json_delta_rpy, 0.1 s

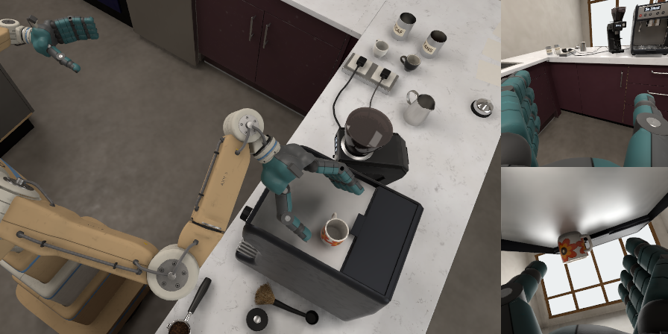R 429 -776 444, -1 -88 -48, 94 -17 29, 124, tips 0 -76 180, 43 73 184, 14 73 184, -14 73 184, -43 73 184. L 640 280 118, 41 -91 -7, -91 -40 -8, 156, tips 0 97 180, 43 -93 183, 14 -93 183, -14 -93 183, -43 -93 183. Camera 33 -752 1273, 42 18 -89, 53 -84 7

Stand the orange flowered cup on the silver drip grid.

{"right": {"position": {"x": -4.1, "y": -8.3, "z": -6.1}, "rotation": {"roll": -0.3, "pitch": 0.4, "yaw": -2.0}, "grip": 0.71, "thumb": {"thumb_x": 0.0, "thumb_y": 5.0, "thumb_z": 0.0}, "index": {"index_x": 0.0, "index_y": -6.0, "index_z": 0.0}, "middle": {"middle_x": 0.0, "middle_y": -6.0, "middle_z": 0.0}, "ring": {"ring_x": 0.0, "ring_y": -6.0, "ring_z": 0.0}, "little": {"little_x": 0.0, "little_y": -6.0, "little_z": 0.0}}}
